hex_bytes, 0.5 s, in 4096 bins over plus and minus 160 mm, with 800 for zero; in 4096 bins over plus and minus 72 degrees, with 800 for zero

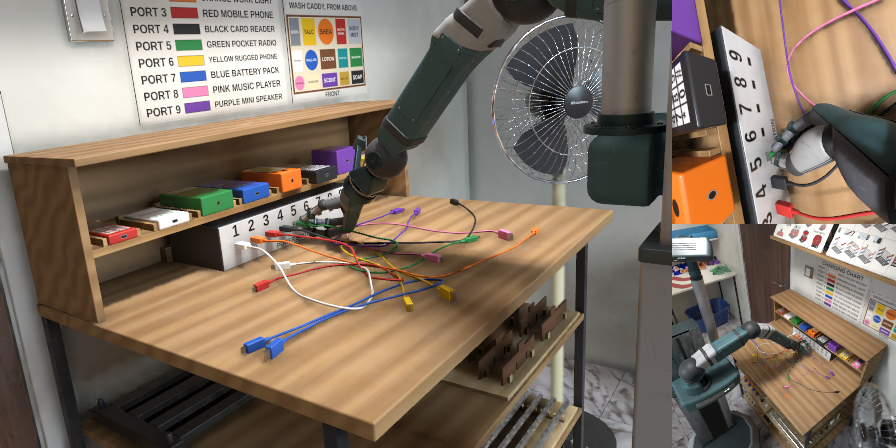R -81 291 1166, -94 20 28, 30 87 39, 1, tips 14 38 124, 23 52 124, 6 56 126. Base. Camera 1117, -2 25 97, 100 8 0

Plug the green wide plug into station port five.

80E7F58357FE7F27F9FFF8088577D27EF7D97E97FC7DC7F0800800800
